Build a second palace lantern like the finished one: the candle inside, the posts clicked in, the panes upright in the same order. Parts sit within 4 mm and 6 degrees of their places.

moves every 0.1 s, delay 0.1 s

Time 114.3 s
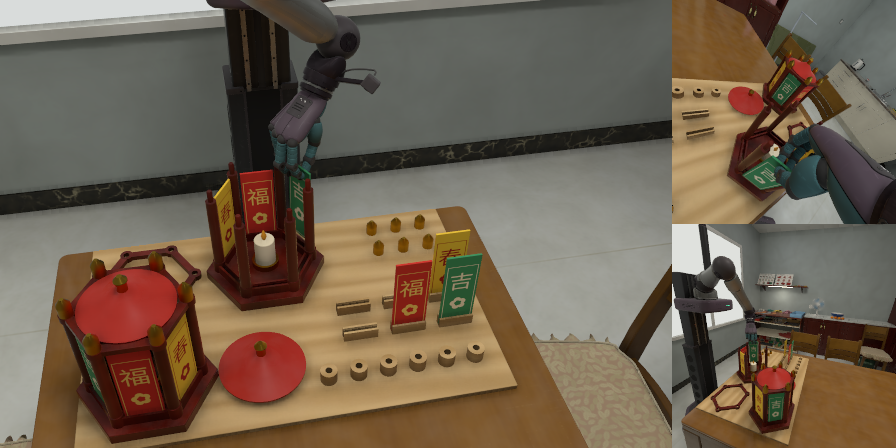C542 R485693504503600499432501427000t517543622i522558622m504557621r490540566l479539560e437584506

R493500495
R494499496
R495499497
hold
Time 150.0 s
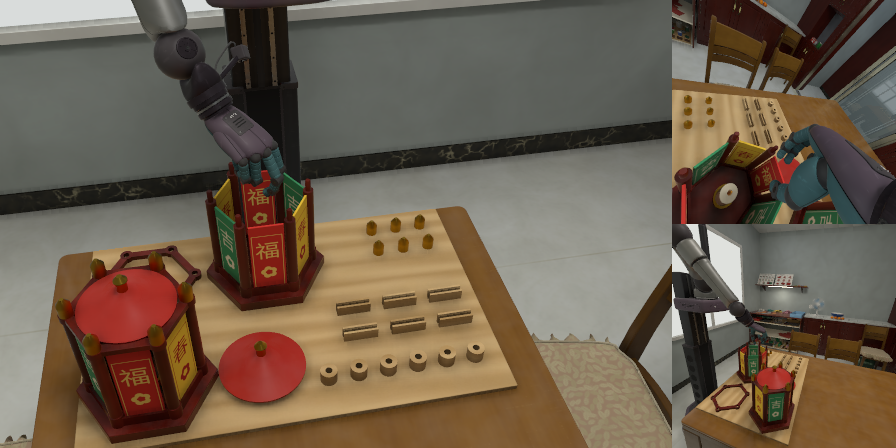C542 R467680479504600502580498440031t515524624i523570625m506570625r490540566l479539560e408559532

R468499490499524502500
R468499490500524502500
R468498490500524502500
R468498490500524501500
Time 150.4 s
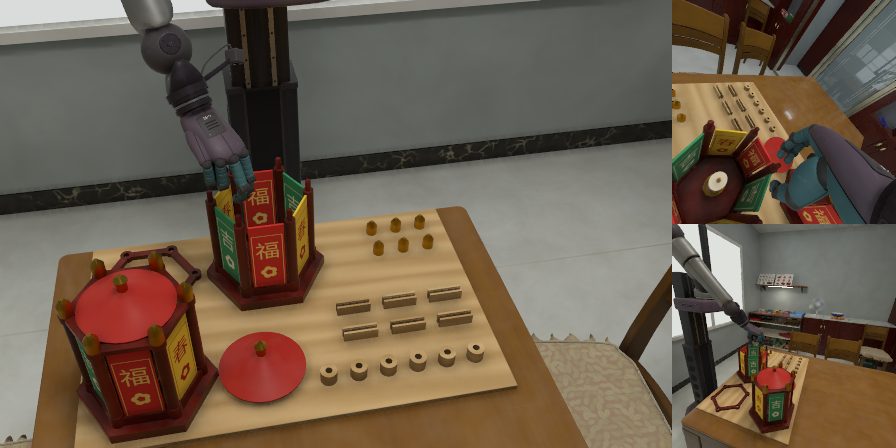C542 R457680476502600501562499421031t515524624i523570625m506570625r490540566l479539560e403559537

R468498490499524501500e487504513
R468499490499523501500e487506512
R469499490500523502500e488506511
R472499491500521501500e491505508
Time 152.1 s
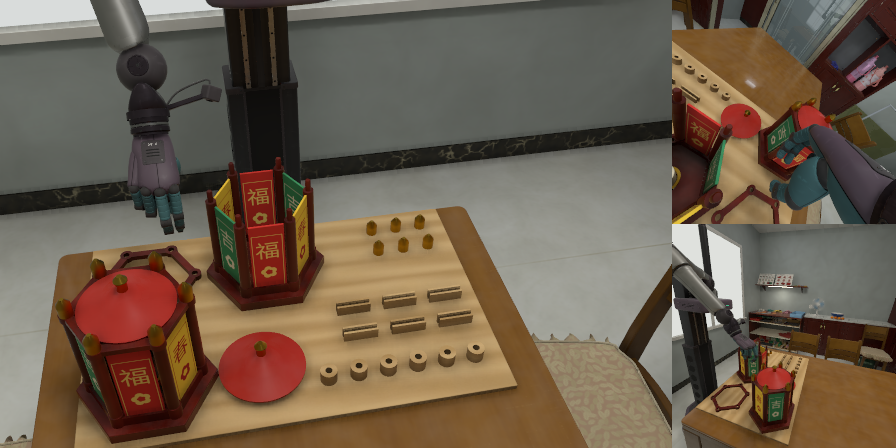C542 R433691467500600500520500402031t515524624i523570625m506570625r490540566l479539560e393570542

R472564495e483567504
R472564494e488565504
R473564494
R474562494
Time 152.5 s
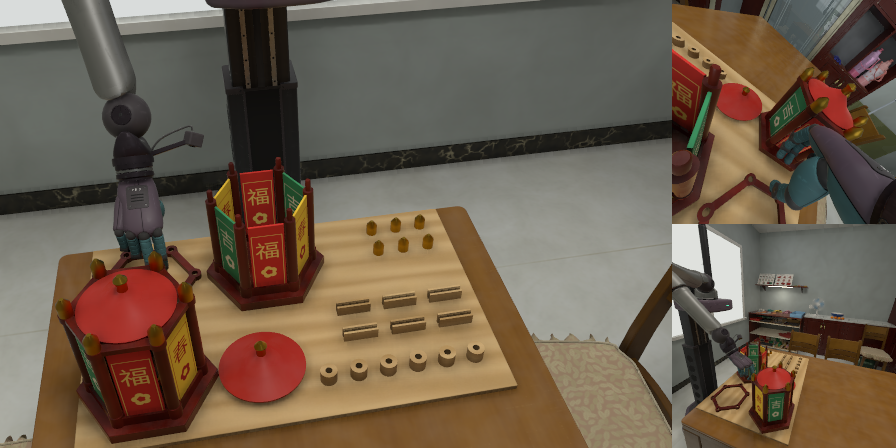C542 R424712465500600500520500402031t515524624i523570625m506570625r490540566l479539560e388591542

R477554496
R482542497
R489526499
hold
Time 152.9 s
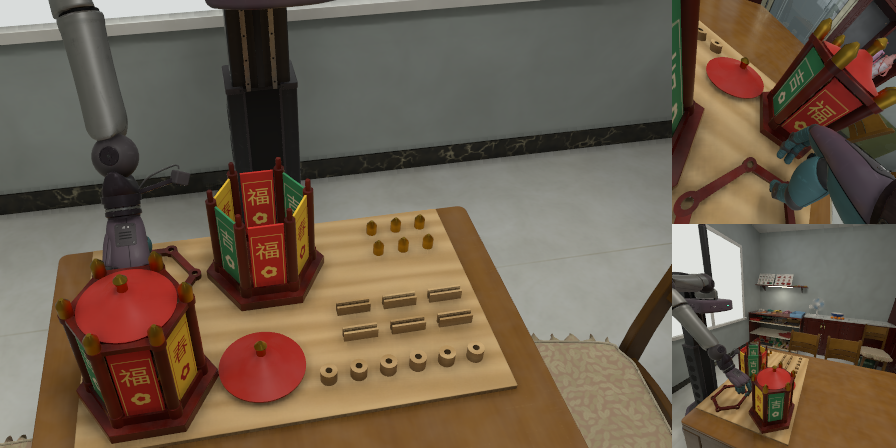C542 R417729463500600500520500402031t515524624i523570625m506570625r490540566l479539560e388607542

hold
hold
hold
R500506500t500505500i500495500m500495500
R501514500
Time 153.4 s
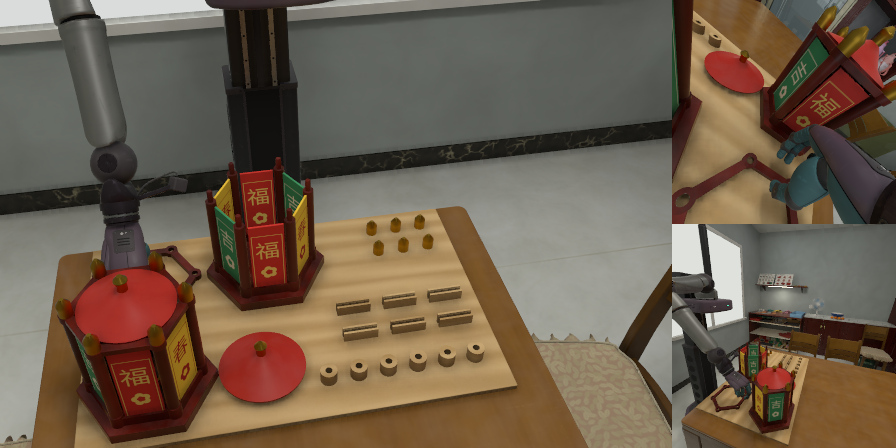C542 R416731463500600500520499402031t515524624i523570625m506570625r490540566l479539560e388611542

R501520501i500495500m500495500
R501521501501501500500t500504500i500495500m500495500
R501515501t500504500i500495500m500495500
Ri500495500m500495500
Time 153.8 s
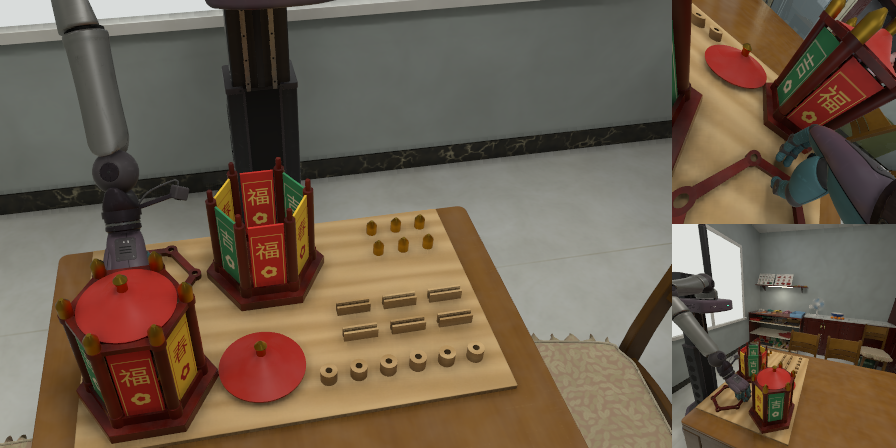C542 R416736463500600500520500402020t515529624i523564625m506564625r490540566l479539560e389616542

Rt500504500i500495500m500495500
R500501502t500505500i500495500m500495500
Rt499500500i500494500m500494500
Rm500500499
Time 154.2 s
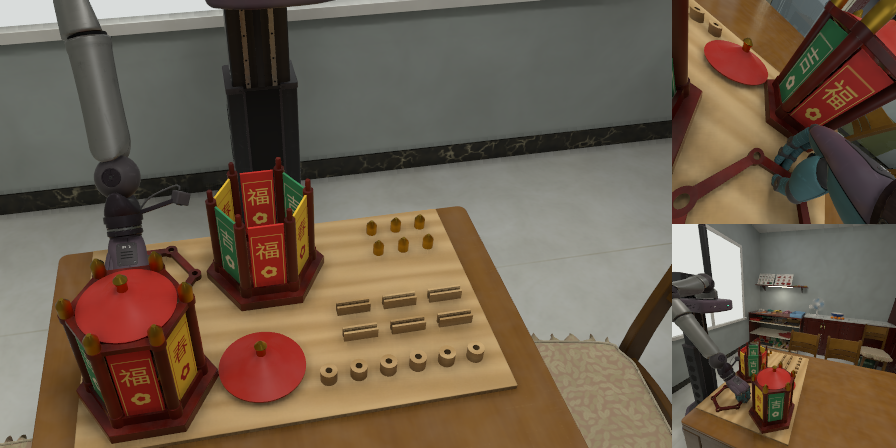C542 R416738463500600500519500402012t515532625i524559626m507559626r490540566l479539560e390617541

Rt501512496i499495497m499495497r500500499l500500499
R500500503t502524492i498492496m499492495r500500497l500500497
R500493502t503531487i497488494m499487494l501500497
R500483502t503529488i498487495r500500497
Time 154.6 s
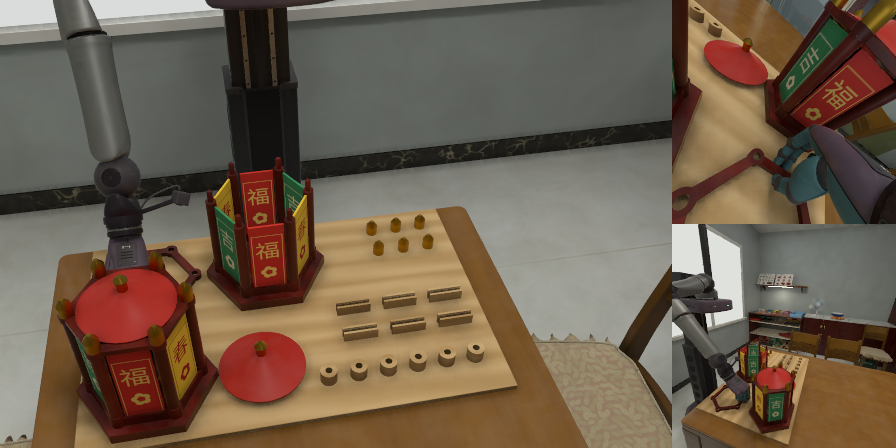C542 R416738463500600500519500402009t515533624i523557625m506557625r490540565l479539558e390617541

R501476501r500500497l501501497
R501473501
R501480502m499487493r500500497
Rr500500497l500500498
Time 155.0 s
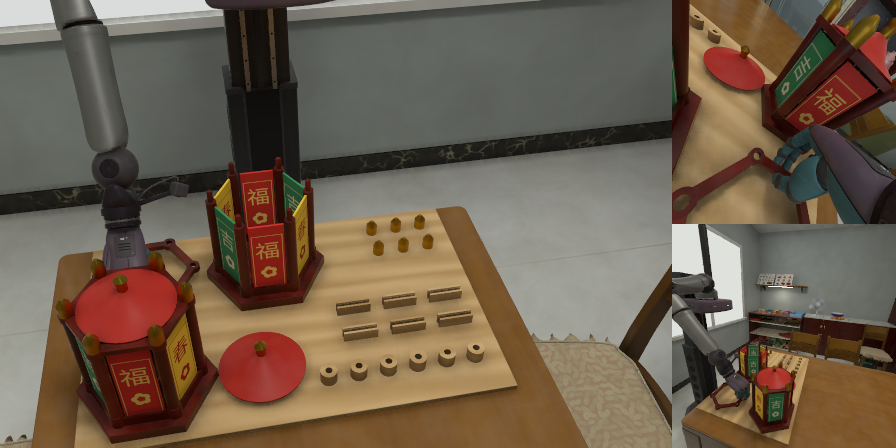C542 R416732463500600500519500402008t515534624i524557625m506557625r490540561l479540555e389611541

hold
hold
Rr499501498l500501498
hold
R500497501
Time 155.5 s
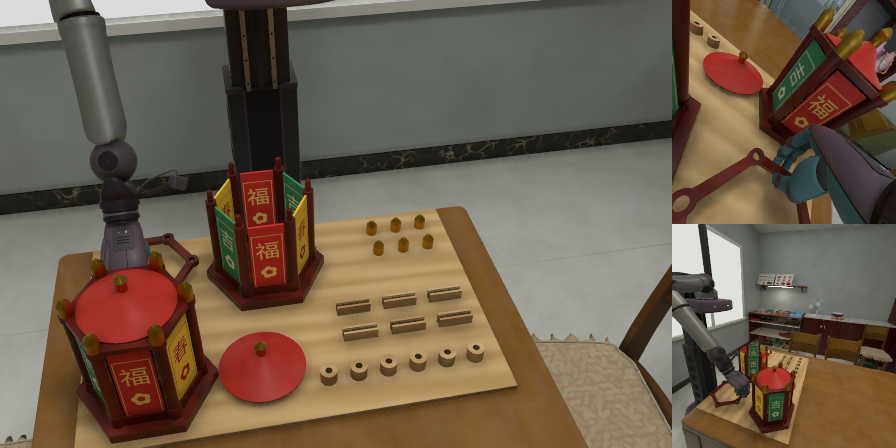C542 R416730463500600500519500402008t515534624i524557625m507557625r490541557l479540552e389609541

R500487501
R500474501t504528488r500502499l500501499
R501456501
R501443501
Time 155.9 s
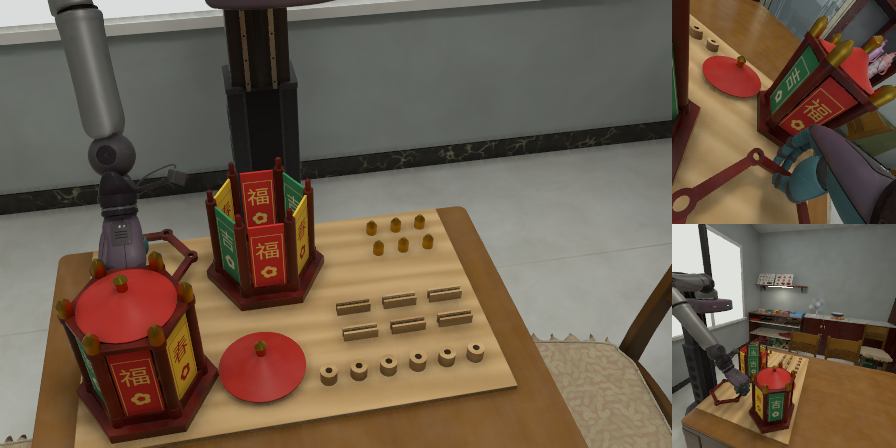C542 R416725463500600500519500402008t516534624i525557625m507557625r490542556l478541551e388606541

R501433501
R501429501
R501427501
R503428502
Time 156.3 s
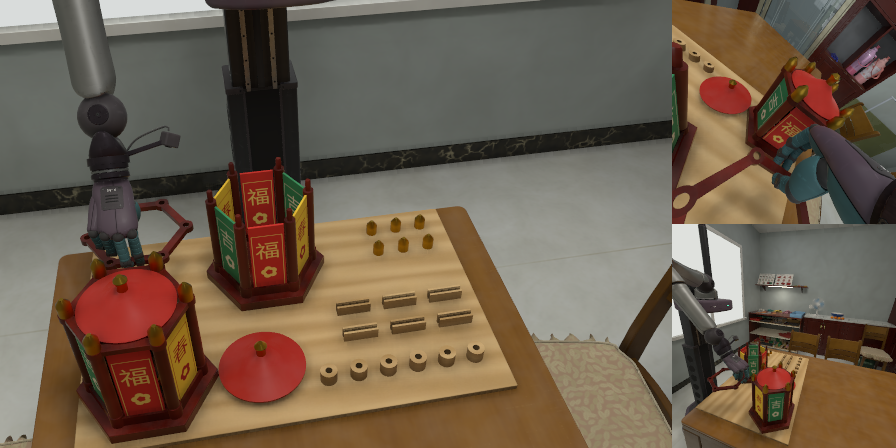C542 R416705463500600500519500402008t516534624i525557625m507557625r490543556l478542550e389586541

R511432503
R523439505i496486494m499487494
R540457507501500501500e522458499
R555476509e515478495
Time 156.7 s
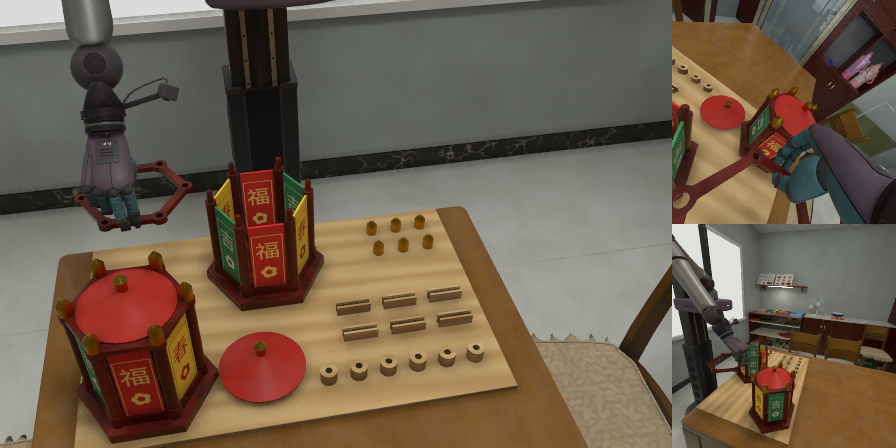C542 R420684463500600500519500402008t516534624i524557625m508557625r490543556l478542550e396564542

R566492511e510495489
R570499512501501501500
R572502512
R572502512501501501500
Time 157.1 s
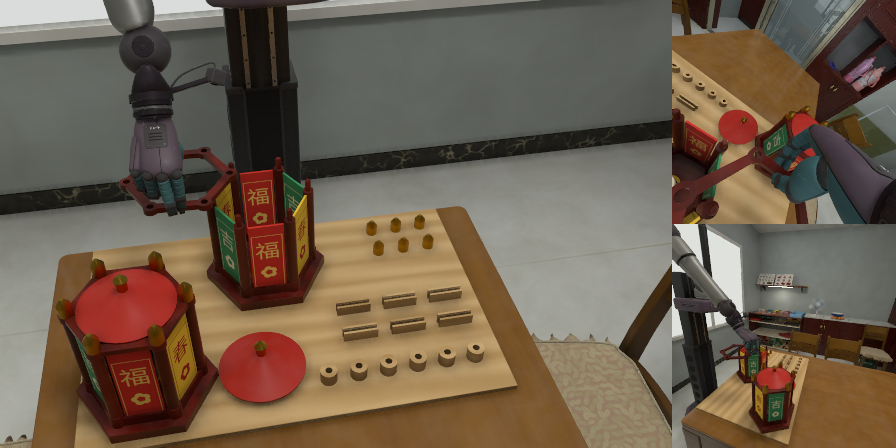C542 R439681466499600501518501402008t516534624i523557625m508556625r490543556l478542550e401560539

R572502512e519512472
R569502512e521513471
R556505510500500501500e518516474
R541508508e515516478
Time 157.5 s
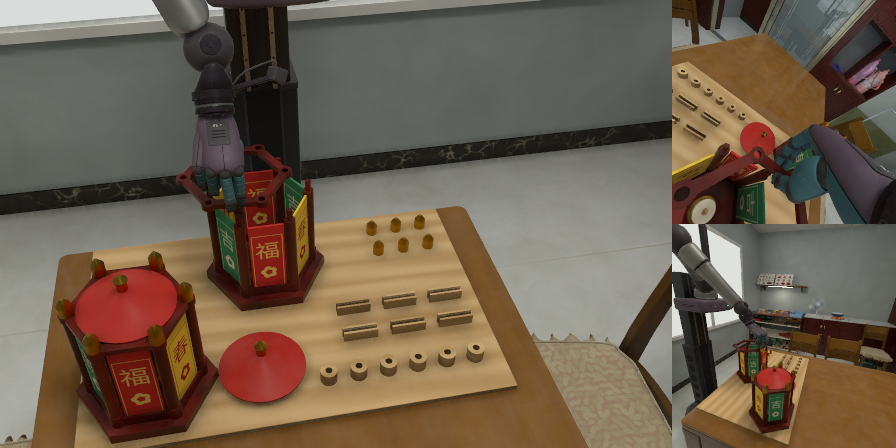C542 R462682470498600502518502402008t516534624i523557625m508556625r490543556l478542550e406563531

R524507505e509512486
Re506507492
hold
hold
